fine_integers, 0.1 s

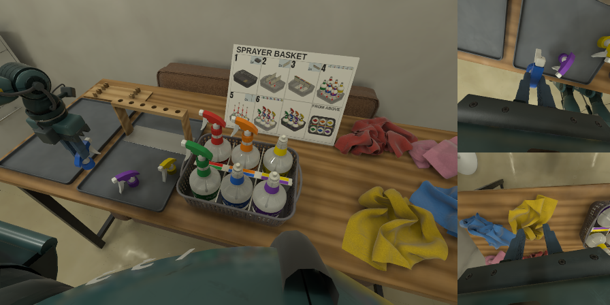R 331 -330 1055, 16 3 -99, -19 98 0, 34. L 373 501 951, 0 1 -100, 3 -100 -1, 14. Base. Head 15 48. Camera 105 20 1378, 65 17 -74, 26 -97 0
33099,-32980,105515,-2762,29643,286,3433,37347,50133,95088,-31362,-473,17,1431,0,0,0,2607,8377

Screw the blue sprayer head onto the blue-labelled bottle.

33101,-32985,105515,-2763,29641,289,3433,36334,45829,99488,-31013,-4836,160,31,6,18,0,2609,8377
